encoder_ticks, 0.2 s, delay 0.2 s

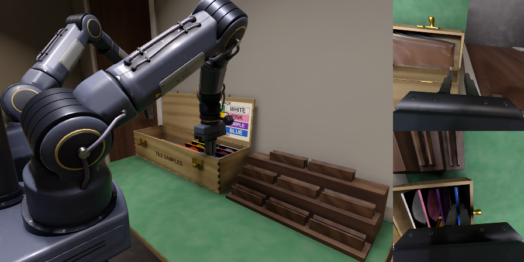R joints 1 57 26 84 -50 60 -42, 526 -68 111, 0 0 -100, -100 0 0, 6. L joints 3 42 -30 72 7 51 -28, 585 414 187, 21 0 -98, 0 100 0, 28. Torso joints 572. Base. Camera -38 -610 412, 66 71 -25, 73 -68 -3
2058,2699,2345,3007,1481,2727,1573,6,2078,2526,1710,2865,2133,2625,1729,28,572,0,0,2048

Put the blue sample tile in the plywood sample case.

2058,2698,2345,3006,1481,2728,1572,21,2078,2526,1710,2865,2133,2625,1729,28,572,0,0,2048
